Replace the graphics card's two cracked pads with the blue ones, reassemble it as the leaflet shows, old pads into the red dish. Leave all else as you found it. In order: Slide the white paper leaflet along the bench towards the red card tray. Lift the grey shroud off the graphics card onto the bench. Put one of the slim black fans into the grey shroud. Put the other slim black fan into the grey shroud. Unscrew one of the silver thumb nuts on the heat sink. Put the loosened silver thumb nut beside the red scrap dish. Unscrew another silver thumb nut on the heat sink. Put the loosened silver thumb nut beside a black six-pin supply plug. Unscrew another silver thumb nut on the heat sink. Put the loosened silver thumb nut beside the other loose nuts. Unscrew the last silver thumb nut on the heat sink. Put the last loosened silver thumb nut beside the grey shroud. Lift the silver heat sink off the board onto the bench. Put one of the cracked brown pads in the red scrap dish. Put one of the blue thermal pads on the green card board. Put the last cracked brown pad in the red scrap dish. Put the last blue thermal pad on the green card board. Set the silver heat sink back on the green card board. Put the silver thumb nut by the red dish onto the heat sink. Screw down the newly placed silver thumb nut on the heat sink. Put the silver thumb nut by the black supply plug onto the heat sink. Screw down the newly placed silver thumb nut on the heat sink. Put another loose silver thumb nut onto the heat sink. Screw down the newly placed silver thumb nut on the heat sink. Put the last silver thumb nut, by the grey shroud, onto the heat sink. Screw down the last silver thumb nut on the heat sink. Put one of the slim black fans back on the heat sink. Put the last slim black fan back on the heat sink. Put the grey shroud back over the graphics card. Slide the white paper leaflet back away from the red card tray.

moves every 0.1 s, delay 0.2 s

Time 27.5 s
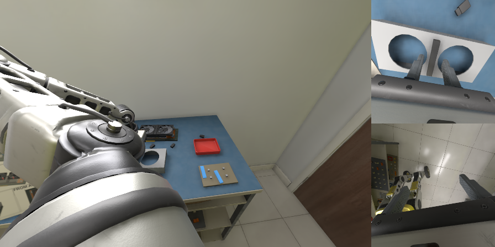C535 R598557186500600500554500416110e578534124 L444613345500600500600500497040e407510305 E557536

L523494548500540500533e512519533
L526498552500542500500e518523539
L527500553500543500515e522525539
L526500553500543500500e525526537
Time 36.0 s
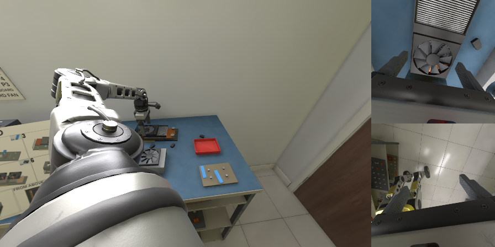C535 R598557186500600500554500416110e578534124 L441617397500600500501500400106e424530334 E557536

L500501500
L500500500500501500460
L500500500500501500460
L500500500500500500460
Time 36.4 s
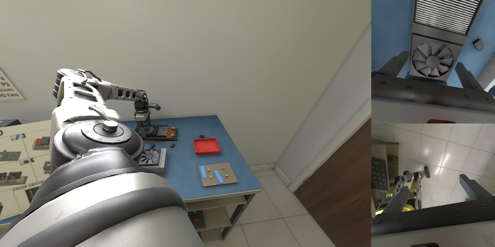C535 R598557186500600500554500416110e578534124 L441617397500600500501500400106e424531334 E557536

L500500500500500500490
L500500500500500500490
L500500500500500500490
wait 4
L500493500
L500486499
L498482492
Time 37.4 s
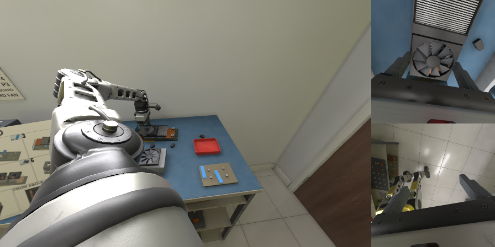C535 R598557186500600500554500416110e578534124 L441617397500600500500500400091e425531334 E557536

L495485484
L489489469500499500500
L485492455e473479466
L482495447e473480461
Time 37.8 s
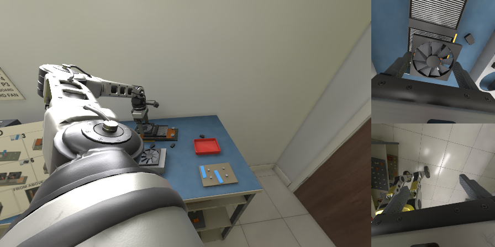C535 R598557186500600500554500416110e578534124 L439610389499600500501500400091e418525327 E557536

L482498445499499500500e477480459
L481500444e481480458
L481500444
L482500446499499499500
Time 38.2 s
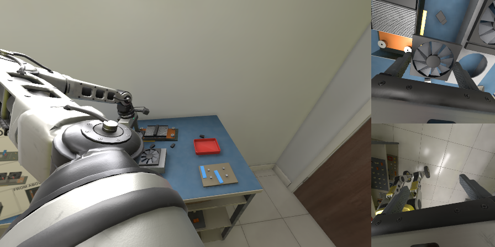C535 R598557186500600500554500416110e578534124 L431609365499600501502501400091e407515309 E557536

L484502451
L490506467
L495508482
L497506493
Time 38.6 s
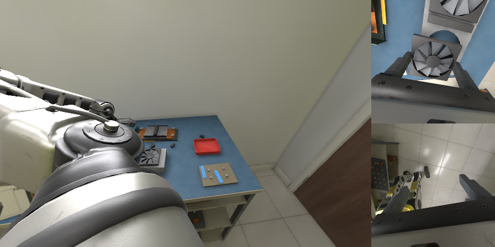C535 R598557186500600500554500416110e578534124 L424610346500600500503500400091e404509295 E557536

hold
hold
hold
L507501501
L512504501e500504506
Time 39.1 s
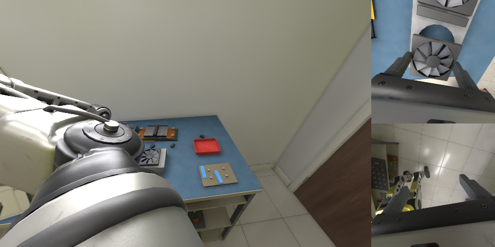C535 R598557186500600500554500416110e577534124 L423612343500600500503500400091e403509293 E557536

L508506501
L502507500
L500506500
L500505500
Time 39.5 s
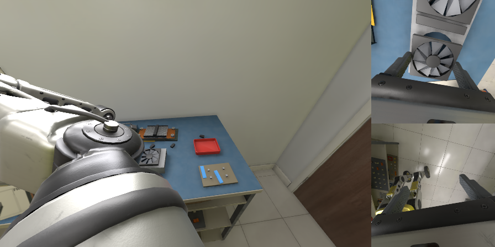C535 R598557186500600500554500416110e577534124 L426613343500600500503500400091e403510295 E557536

hold
hold
hold
hold
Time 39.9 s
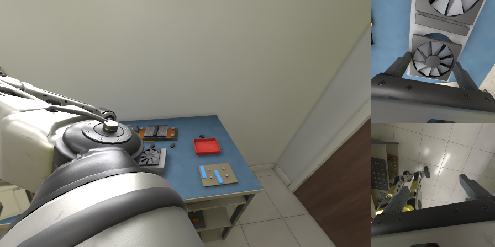C535 R598557186500600500554500416110e577534124 L426615343500600500502500400091e404511296 E557536

L500500500500500500515
hold
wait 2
L500498500
L500493500
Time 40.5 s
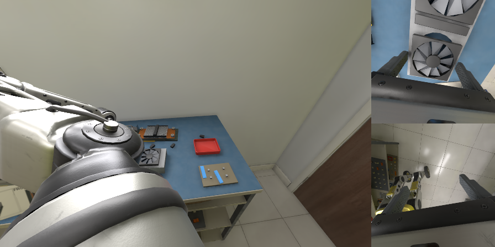C535 R598557186500600500554500416110e577534124 L426615343500600500502500400106e404511296 E557536

L504490503500505500500
L510489508500514500500
L520491517500526500482
L532495527500537500500e505511527
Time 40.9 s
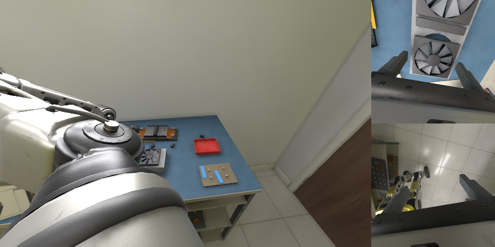C535 R598557186500600500554500416110e577534124 L428612344500600500496500400106e404510295 E557536

L540498534500543500482e508518536
L544500538500544500500e513520541
L545501538500544500486e518521543
L545502538500544500500e521523542
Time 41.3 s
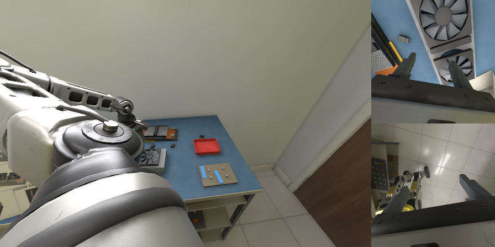C535 R598557186500600500554500416110e578534124 L445610359500600500436500423073e408516311 E557536

L544503538500544500485
L544504538500545500500
L543506537501545500484
L541508535501545500500
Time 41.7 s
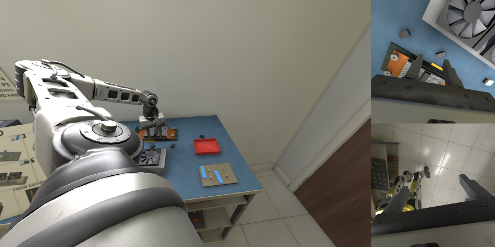C535 R598558186500600500554500416110e577534124 L465611376500600499402500482044e419527329 E557536

L533510528500539500500
L521512517500528500500
L510509508501517499500
L503504503
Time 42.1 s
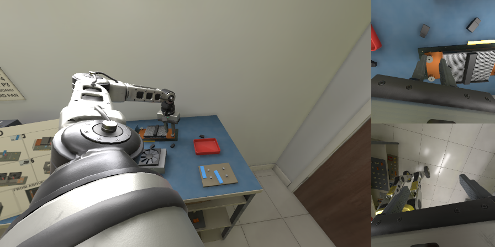C535 R598558186500600500554500416110e577534124 L479616388500600499407500538028e433535340 E557536

hold
hold
hold
L499509500500506501500
L499516500500511501500
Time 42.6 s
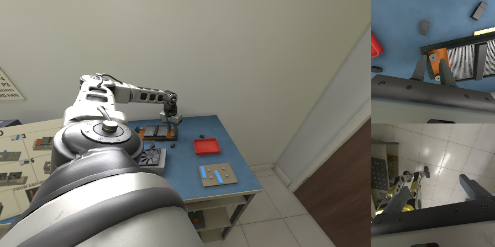C535 R598558186500600500554500416110e577534124 L480617389500600500410500543028e433535340 E557536

L500514500500508500500
L500508500500503500472
L500504499
hold
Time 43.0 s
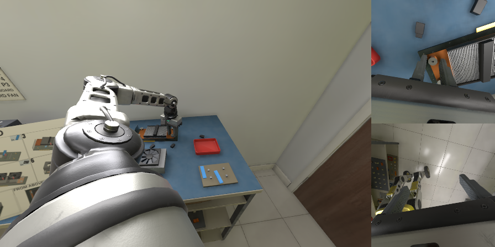C535 R598558186500600500554500416110e577534124 L480622389500600500415500553028e435537341 E557536

hold
L500501500500496500500
L500502500500476500500
L500502500500454500500
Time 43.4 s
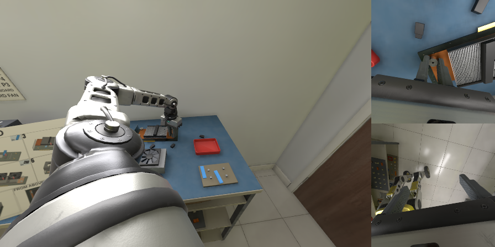C535 R598558186500600500554500416110e577534124 L480622389500600500415500553018e435537341 E557536

L500502500500444500500
L500502500500442500500
L499502500500442500500
L499502500500442500500
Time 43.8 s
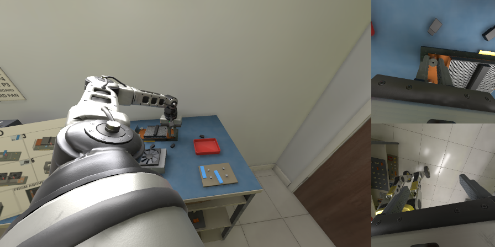C535 R598558186500600500554500416110e577534124 L480622389500600500400500498018e435537342 E557536

L499502500500442500500
L499502500500442500500
L499502500500442500500
L499502500500442501500
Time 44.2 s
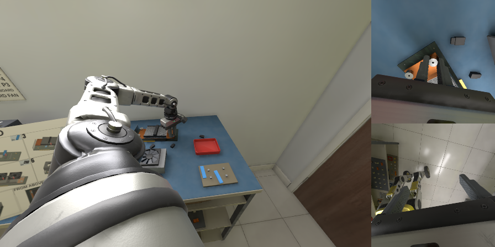C535 R598558186500600500554500416110e577534124 L480622389500600500437500422018e435537342 E557536

L499502500500442501500
L499502500500443500500
L499502499500443500500
L499502499500442500500
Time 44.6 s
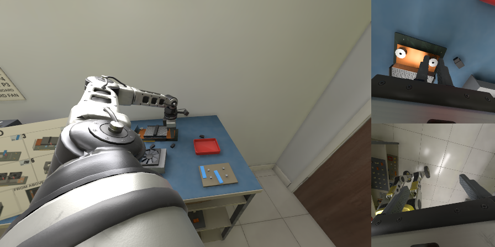C535 R598558186500600500554500416110e577534124 L480622389500600500520500402018e435537342 E557536

L499502499500442501500
L499502499500442501500
L499502499500442501500
L499502499500442500500
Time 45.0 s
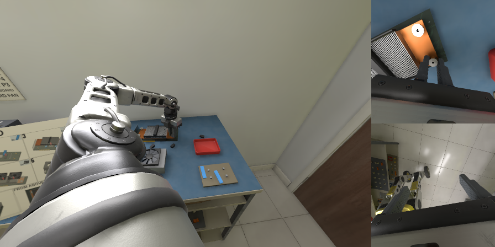C535 R598558186500600500554500416110e577534124 L480622389500600500588500452018e435537341 E557536

L499502499500442500500
L500502499500442500500
L500502499499442500500
L500502499499443500500
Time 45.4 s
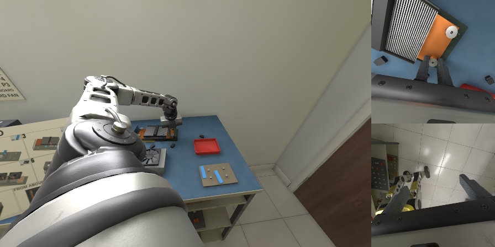C535 R598558186500600500554500416110e577534124 L480622389500600501593500537018e435537341 E557536

L500502499500443500500
L500502499500442500500
L500502499500442500500
L500502499500446500500
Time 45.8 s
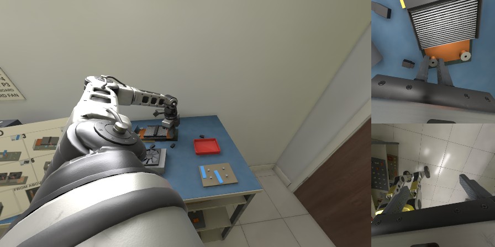C535 R598558186500600500554500416110e577534124 L480622389500600501532500595018e435537341 E557536

L500502500500466500500
hold
hold
hold
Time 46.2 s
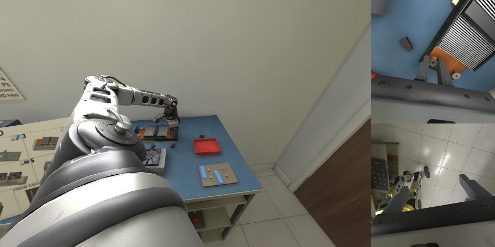C535 R598558186500600500554500416110e577534124 L480622389500600500460499592018e435537342 E557536

L500500500
hold
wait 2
L500501500500524500514
L499502500499549500510
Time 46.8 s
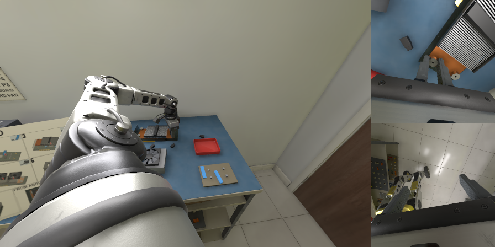C535 R598558186500600500554500416110e577534124 L480622389500600500460499592018e435537341 E557536

L499502499499558500500
L500500499500559500500
L500499500500559500500
L500500500500558500500
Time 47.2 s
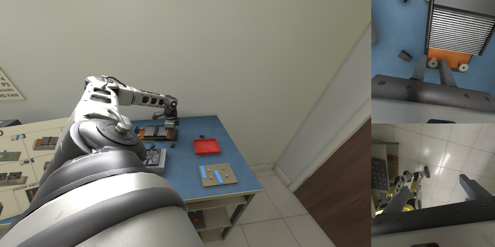C535 R598558186500600500554500416110e577534124 L480623388500600500529500596028e435537341 E557536

L500501500500558500500
L500500500500559500500
L500500500500559500500
L500500500500558500500
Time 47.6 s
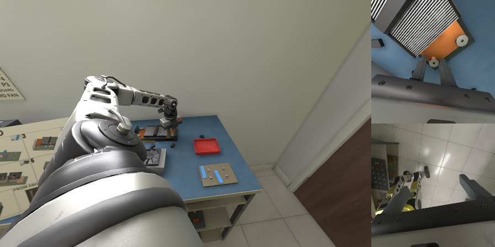C535 R598558186500600500554500416110e577534124 L480623389500600500593500537028e435537341 E557536

L500500500500558500500
L500500500500558500500
L500500500500559500500
L500500501500559500500
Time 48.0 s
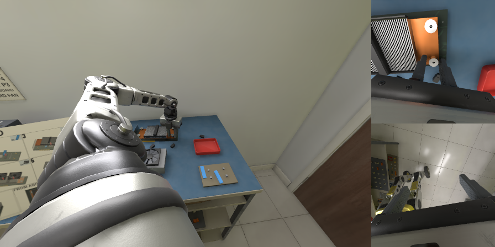C535 R598558186500600500554500416110e577534124 L480623388500600500587500451028e435537341 E557536

L500500501500558500500
L500500500499558500500
L500500499499559500500
L500500500500559500500
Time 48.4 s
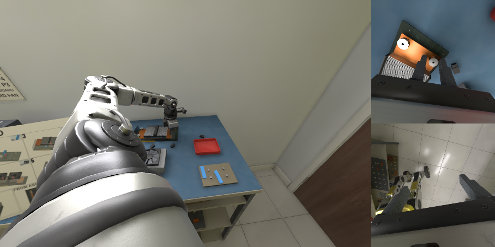C535 R598558186500600500554500416110e577534124 L480623389500600501527501404028e435537341 E557536

L500500500500558500500
L500500500500558500500
L500500500500559500500
L500500500500555500472
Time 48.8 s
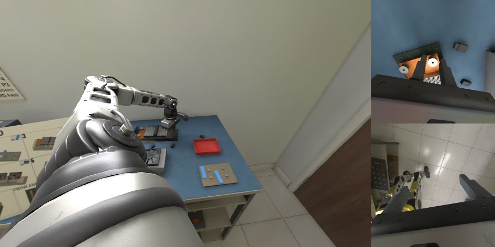C535 R598558186500600500554500416110e577534124 L480622389500600500433500426028e435537341 E557536

L500500500500533500500
L499500500500511500500
hold
L500500500500496501500
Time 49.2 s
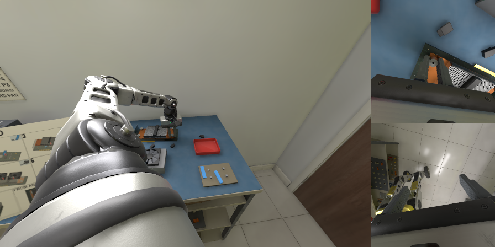C535 R598558186500600500554500416110e577534124 L480622389500600500402500481018e435537341 E557536

L500500500500475500500
L500500500500453500500
L499500500500443500500
L499500500500442500500
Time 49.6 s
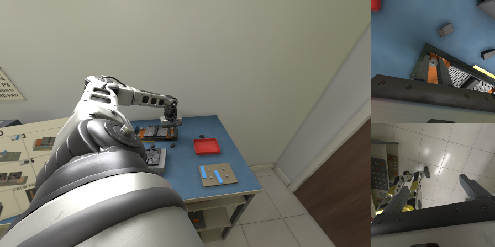C535 R598558186500600500554500416110e577534124 L480622389500600500410500456018e435537341 E557536

L499500500500441500500
L500500500500441500500
L500500500500442500500
L500500500500442500500
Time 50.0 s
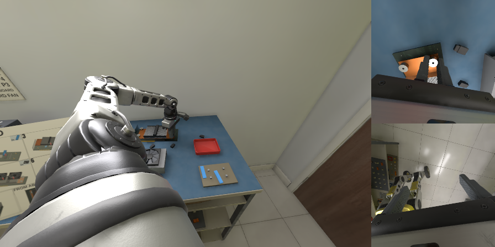C535 R598558186500600500554500416110e577534124 L480622389500600500467500405017e435537341 E557536

L500501500500441500500
L499501500500441500500
L499501500500441500500
L500501500500442501500
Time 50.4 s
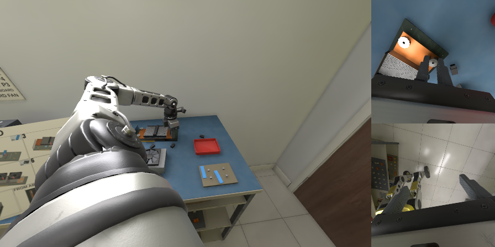C535 R598558186500600500554500416110e577534124 L480622389500600500563500422017e435537341 E557536

L500501500500442501500
L500501500501441500500
L499501500501441500500
L499501500500442500500
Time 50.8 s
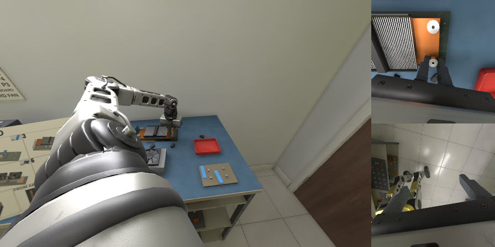C535 R598558186500600500554500416110e577534124 L480622389500600500600500500017e435537341 E557536

L500501500500442500500
L500501500500441500500
L500501500500441500500
L499501500500441500500
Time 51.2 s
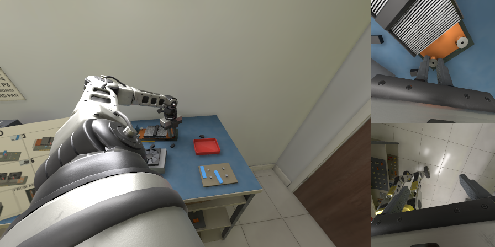C535 R598558186500600500554500416110e577534124 L480622389500600500571500571017e435537341 E557536

L499501500500442500500
L500501500500446500500
L500501500500466500500
L500501500500488500500
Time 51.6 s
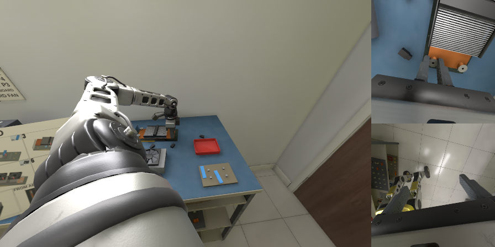C535 R598558186500600500554500416110e577534124 L480622389500600500489500599017e435537341 E557536

hold
hold
L499501500500526500515
L499501500500551500510
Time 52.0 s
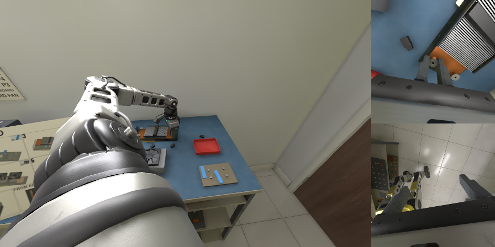C535 R598558186500600500554500416110e577534124 L480622389500600500459500591017e435537341 E557536

L500500500500558500500
L501499500500558500500
L501500500500559500500
L500500500500559500500
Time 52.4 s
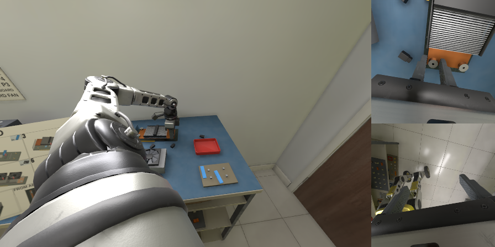C535 R598558186500600500554500416110e577534124 L480623389499600500528500596027e435537341 E557536

L500500500500559500500
L500500500500558500500
L500500500499558500500
L500500501499559500500
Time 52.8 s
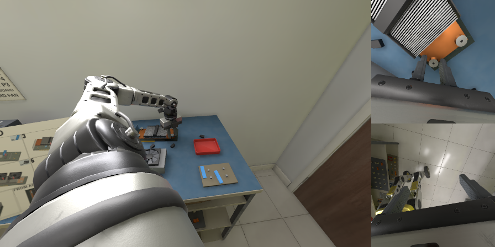C535 R598558186500600500554500416110e577534124 L480623389500600500593500537027e435537341 E557536

L500500500500559500500
L500500500500558500500
L500500500500558500500
L500500500500559500500
